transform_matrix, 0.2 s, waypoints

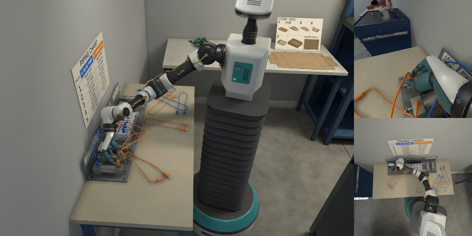R 537 -464 942, 20 57 -79, 94 -35 -2, 3, tips 16 34 124, 16 57 126, 7 45 62, -10 43 55, -22 42 50. Base. Camera 1266 52 1864, -75 -24 -61, -31 95 2
matrix: 0.290 0.937 0.196 0.537 0.741 -0.349 0.574 -0.464 0.606 -0.021 -0.795 0.942; gripper: 0.003; thumb: 0.016 0.034 0.124; index: 0.016 0.057 0.126; middle: 0.007 0.045 0.062; ring: -0.010 0.043 0.055; little: -0.022 0.042 0.050
base: 0.000 0.000 0.000

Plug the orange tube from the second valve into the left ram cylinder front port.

matrix: 0.290 0.937 0.195 0.537 0.740 -0.349 0.574 -0.464 0.606 -0.022 -0.795 0.936; gripper: 0.000; thumb: 0.017 0.044 0.121; index: 0.017 0.047 0.122; ring: -0.010 0.043 0.056
